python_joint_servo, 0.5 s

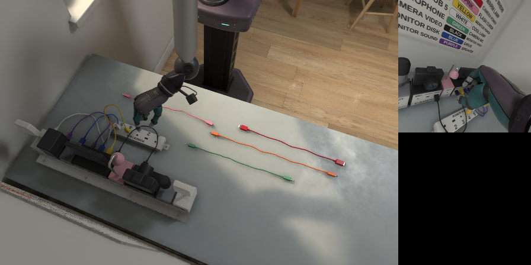R joints 1 42 14 102 66 -45 -32, 665 -7 991, 41 -11 -91, 68 -62 38, 14, tips 15 27 124, 15 68 126, 6 44 72, -10 39 64, -22 39 59. Torso joints 733. Base. Camera 969 316 1797, -39 -17 -90, -37 93 -1
arm.servo_j([0.017, 0.727, 0.239, 1.787, 1.152, -0.786, -0.556])
arm.gripper.move(0.014)
arm.move_thumb(0.015, 0.027, 0.124)
arm.move_index(0.015, 0.068, 0.126)
arm.move_middle(0.006, 0.044, 0.072)
arm.move_ring(-0.010, 0.039, 0.064)
arm.move_little(-0.022, 0.039, 0.059)
torso.move(0.733)
base.move(0.000, 0.000, 0.000)

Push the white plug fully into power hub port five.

arm.servo_j([0.382, 0.607, 0.229, 2.222, -0.113, -0.847, -0.285])
arm.move_index(0.015, 0.067, 0.126)
arm.move_middle(0.006, 0.043, 0.074)
arm.move_ring(-0.010, 0.040, 0.065)
arm.move_little(-0.021, 0.039, 0.059)
torso.move(0.732)
